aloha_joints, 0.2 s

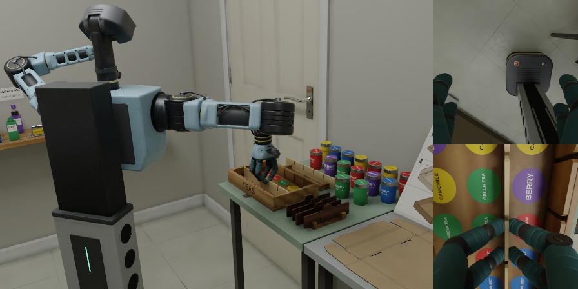R joints 89 94 -105 123 -99 77 70, 344 -392 48, -1 -1 -100, -76 65 0, 0, tips 19 -6 131, 19 8 131, -19 8 131, -19 -6 130. L joints 139 63 -111 125 -59 98 -30, 345 222 293, 0 0 -100, 0 -100 0, 112, tips 19 66 131, 19 -66 131, -19 -66 131, -19 66 131. Torso joints 666. Base. Camera -1005 -790 649, 87 37 -31, 37 -93 -7
[2.430, 1.107, -1.931, 2.186, -1.031, 1.705, -0.524, 1.00, 0.019, 0.066, 0.131, 0.019, -0.066, 0.131, -0.019, -0.066, 0.131, -0.019, 0.066, 0.131, 1.545, 1.647, -1.836, 2.147, -1.732, 1.341, 1.222, 0.00, 0.019, -0.006, 0.131, 0.019, 0.008, 0.131, -0.019, 0.008, 0.131, -0.019, -0.006, 0.130, 0.666, 0.000, 0.000, 0.000]

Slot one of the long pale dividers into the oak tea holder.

[2.429, 1.106, -1.931, 2.185, -1.031, 1.705, -0.524, 1.00, 0.019, 0.066, 0.131, 0.019, -0.066, 0.131, -0.019, -0.066, 0.131, -0.019, 0.066, 0.131, 1.544, 1.646, -1.836, 2.146, -1.733, 1.340, 1.221, 0.02, 0.019, -0.009, 0.131, 0.019, 0.011, 0.131, -0.019, 0.011, 0.131, -0.019, -0.009, 0.130, 0.666, 0.000, 0.000, 0.000]
